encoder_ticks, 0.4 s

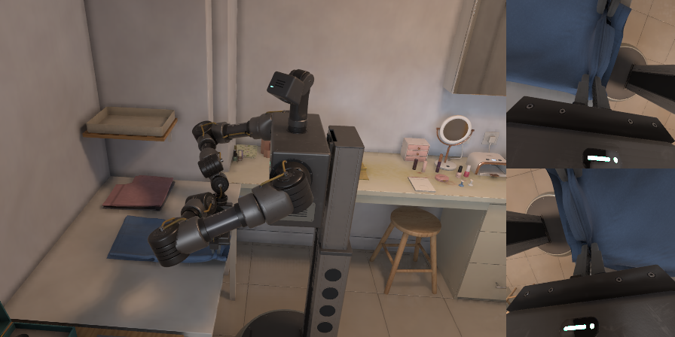R joints 74 22 -104 129 -69 -27 99, 329 -88 65, 0 25 -97, 100 3 1, 5. L joints 68 18 -97 127 -70 -31 102, 324 32 66, 1 -35 -94, -100 -4 0, 9. Torso joints 750. Base. Camera 152 1264 1062, 3 -89 -46, -100 -5 3
2892,2303,868,3520,1268,1737,3176,5,2824,2255,939,3490,1257,1693,3208,9,750,0,0,2048

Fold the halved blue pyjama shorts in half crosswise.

2892,2303,868,3522,1267,1737,3178,45,2825,2254,939,3490,1256,1694,3210,4,750,0,0,2048
